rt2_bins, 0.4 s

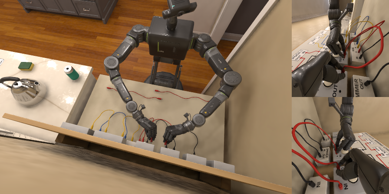R 725 28 140, 77 29 -57, -2 90 43, 2, tips 13 34 125, 16 58 126, 6 44 69, -10 41 61, -21 40 55. L 720 114 141, 77 -27 -58, 0 90 -43, 2, tips 14 -31 125, 16 -54 126, 7 -44 69, -10 -42 61, -22 -40 55. Base. Camera 840 58 1013, -39 -14 -91, -24 97 -4

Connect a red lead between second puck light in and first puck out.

0 132 129 128 127 132 113 255 127 130 127 128 127 128 128 128 126 128 128 127 128 128 127 133 128 129 129 130 132 255 127 125 127 128 129 128 128 128 127 128 128 127 128 128 127 128 128 128
